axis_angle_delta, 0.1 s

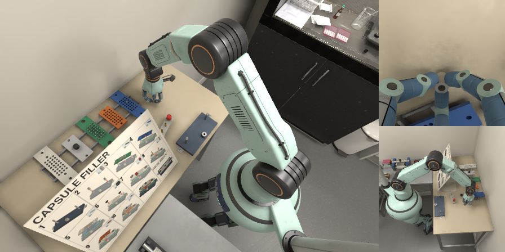R 308 -464 40, 1 0 -100, 27 96 0, 10, tips 0 -13 146, 11 6 146, -12 7 147. Base. Camera 335 93 812, -19 -45 -87, -98 17 13

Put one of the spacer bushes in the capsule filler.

position: -3.5 1.7 1.8; rotation: 0.60 0.56 -0.57 0.1; gripper: 0.0; thumb: 0.0 0.8 -0.4; index: -1.2 -0.6 -0.7; middle: 1.2 -0.6 -0.7
base: 0.0 0.0 0.0
